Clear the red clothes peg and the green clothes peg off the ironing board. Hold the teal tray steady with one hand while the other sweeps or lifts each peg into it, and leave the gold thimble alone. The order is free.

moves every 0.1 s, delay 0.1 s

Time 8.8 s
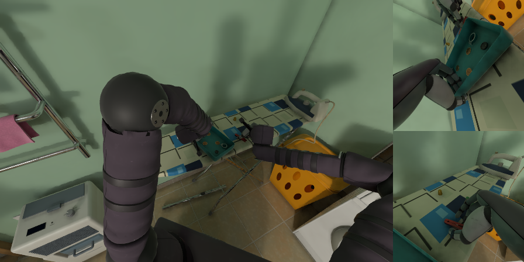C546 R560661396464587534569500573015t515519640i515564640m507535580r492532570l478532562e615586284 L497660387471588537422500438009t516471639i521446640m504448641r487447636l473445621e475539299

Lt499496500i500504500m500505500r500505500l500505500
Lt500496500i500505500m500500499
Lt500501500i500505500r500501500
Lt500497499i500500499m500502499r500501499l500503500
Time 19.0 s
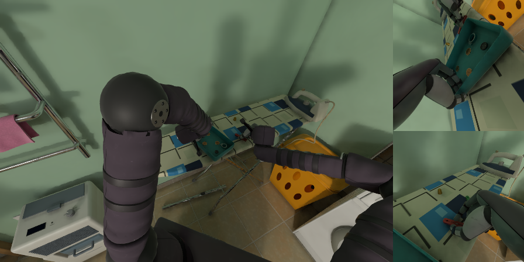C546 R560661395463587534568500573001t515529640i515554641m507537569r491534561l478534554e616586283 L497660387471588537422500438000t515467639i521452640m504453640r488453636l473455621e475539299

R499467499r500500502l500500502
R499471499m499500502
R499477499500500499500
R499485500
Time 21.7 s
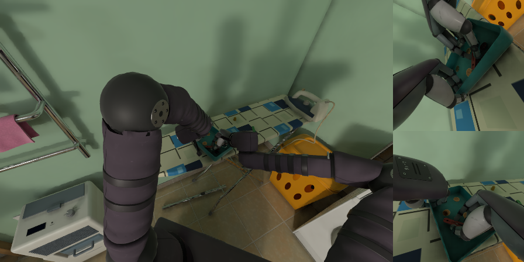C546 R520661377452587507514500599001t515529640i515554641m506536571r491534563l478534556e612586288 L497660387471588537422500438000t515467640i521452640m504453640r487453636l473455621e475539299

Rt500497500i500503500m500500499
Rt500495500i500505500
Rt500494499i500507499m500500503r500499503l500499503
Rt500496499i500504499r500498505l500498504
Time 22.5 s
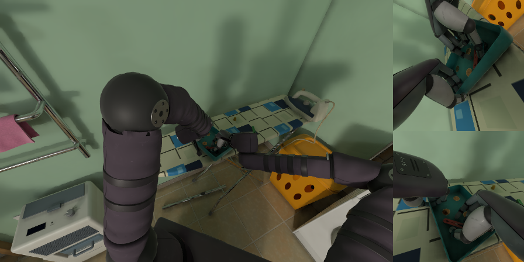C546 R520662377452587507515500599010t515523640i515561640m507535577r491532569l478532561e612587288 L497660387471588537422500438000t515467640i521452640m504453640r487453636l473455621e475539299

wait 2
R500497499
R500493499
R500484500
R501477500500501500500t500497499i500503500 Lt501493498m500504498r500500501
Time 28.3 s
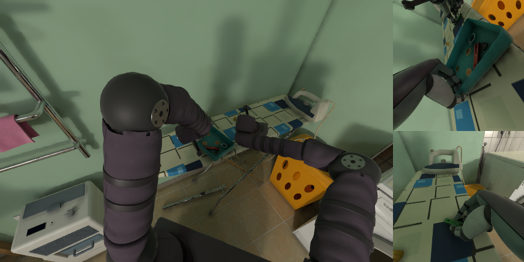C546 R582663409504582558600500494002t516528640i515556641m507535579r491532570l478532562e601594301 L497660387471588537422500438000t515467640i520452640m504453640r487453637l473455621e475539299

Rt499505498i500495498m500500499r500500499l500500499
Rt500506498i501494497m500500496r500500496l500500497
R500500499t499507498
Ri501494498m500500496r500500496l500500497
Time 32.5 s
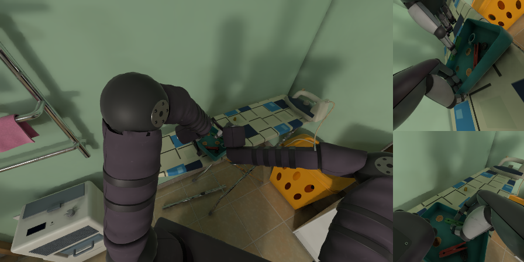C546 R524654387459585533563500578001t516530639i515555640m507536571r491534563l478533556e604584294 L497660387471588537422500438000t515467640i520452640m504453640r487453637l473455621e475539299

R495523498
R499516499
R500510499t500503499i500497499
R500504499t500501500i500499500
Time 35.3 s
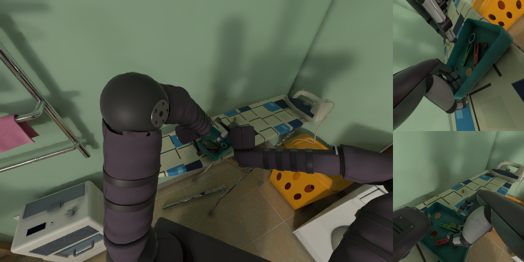C546 R529642378458585533562500579030t515509639i515574640m507535580r491532570l478532563e608575284 L497660387471588537422500438031t514481640i520436640m504436640r487435636l473433621e475539299

R521477468 L499481498
R516483475 L494473495t501509500i500490500m500490500r500490500l500490500
R511488482 L489466490
R506492489e503494486 L481461484
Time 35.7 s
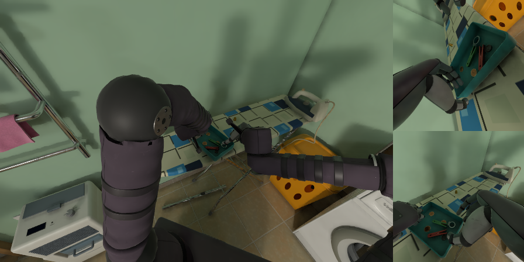C546 R536634367458585533562500579030t515509639i515575640m507535580r491532570l478532563e611564267 L496652386471588537422500438045t515488640i521428640m504428640r488427636l473425621e477536290

L473460477
L469463474
L469468474
L474475479
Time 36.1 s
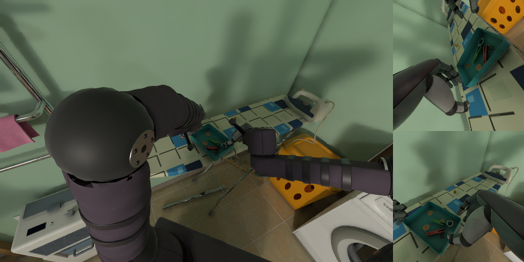C546 R537634366458585533561500579030t515509639i515575640m507535580r491532570l478532563e612564265 L488641379471588537421501438049t515490640i521426640m504426640r487425636l473423621e474533278

L481482484
L488489490
hold
hold
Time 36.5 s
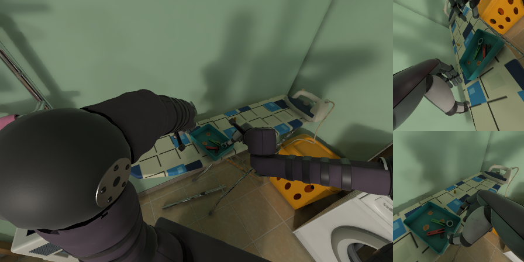C546 R537634366458585533561500579030t515509639i515575640m507535580r491532570l478532563e612564265 L482635374471588537422500438049t515490640i521426640m504426640r487425636l473423621e471532267

hold
hold
hold
hold
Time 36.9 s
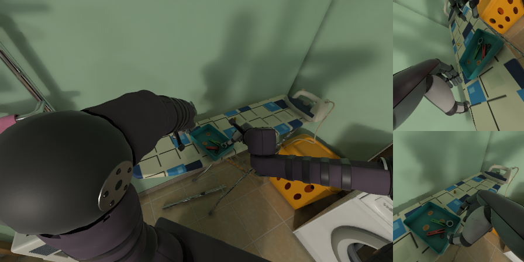C546 R537634366458585533561500579030t515509639i515575640m507535580r491532570l478532563e612564265 L482635374471588537422500438049t515490640i521426640m504426640r487425636l473423621e471532267

hold
hold
hold
hold
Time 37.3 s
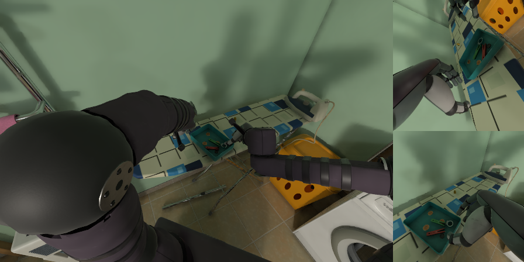C546 R537634366458585533561500579030t515509639i515575640m507535580r491532570l478532563e612564265 L482635374471588537422500438049t515490640i521426640m504426640r487425636l473423621e471532267

hold
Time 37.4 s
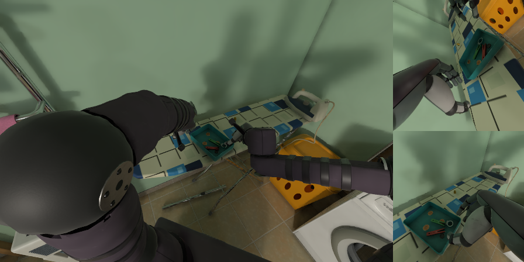C546 R537634366458585533561500579030t515509639i515575640m507535580r491532570l478532563e612564265 L482635374471588537422500438049t515490640i521426640m504426640r487425636l473423621e471532267

hold
hold
hold
hold
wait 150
done
